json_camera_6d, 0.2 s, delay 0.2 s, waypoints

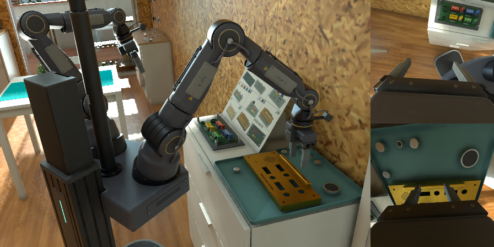R 381 118 1108, 6 90 43, 24 40 -88, 60. L -200 -245 1418, 35 80 49, 31 39 -87, 110. Base. Camera 1493, -7 -90 -43
{"right": {"position": [0.381, 0.118, 1.108], "rotation": [0.969, -0.157, 0.188, 0.237, 0.402, -0.884], "gripper": 0.060}, "left": {"position": [-0.200, -0.245, 1.418], "rotation": [0.881, -0.459, 0.115, 0.314, 0.387, -0.867], "gripper": 0.110}, "base": [0.000, 0.000, 0.000]}

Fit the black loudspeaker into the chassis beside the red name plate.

{"right": {"position": [0.460, 0.162, 1.027], "rotation": [0.969, -0.163, 0.186, 0.237, 0.402, -0.884], "gripper": 0.060}, "left": {"position": [-0.200, -0.245, 1.418], "rotation": [0.881, -0.458, 0.118, 0.320, 0.393, -0.862], "gripper": 0.110}, "base": [0.000, 0.000, 0.000]}
